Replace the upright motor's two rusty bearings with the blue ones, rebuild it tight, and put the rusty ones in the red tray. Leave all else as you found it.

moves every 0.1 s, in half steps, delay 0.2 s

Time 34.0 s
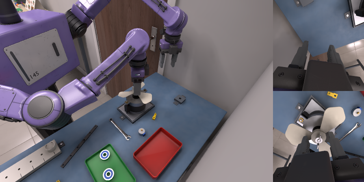C543 R498603369500600500506500400048e440571312 L536596406500600500401500486049e475513456

R498500500500498500460
R498500500500500500472
hold
R500500500500486500500
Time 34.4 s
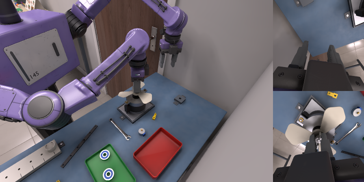C543 R498603369500600500507500400014e440571312 L536596406500600500401500486049e475513456

R500502500500444500500
R500504500500398500500
R500504498500362500500
R500504498500346500500
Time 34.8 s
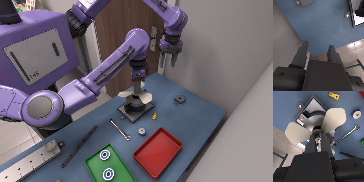C543 R498603369500600500518500402014e440571312 L536596406500600500401500486049e475513456

R500504500500338500500
R500504500500336500500
R500504500500334500500
R500504500500334500500
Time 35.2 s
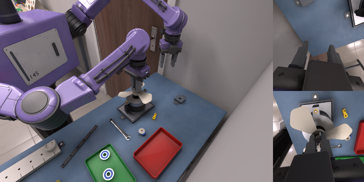C543 R498603369500600500581500441014e440567310 L536596406500600500401500486049e475513456

R500504500500334500500
R500504500500334500500
R500504500500332500500
R500504500502332500500
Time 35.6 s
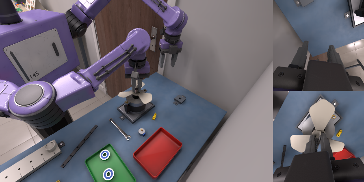C543 R498603369500600500598500520014e440561308 L536596406500600500401500486049e475513456

R500504500502332500500
R500504500502334500500
R500504500502334500500e499482496
R500504500502334500500
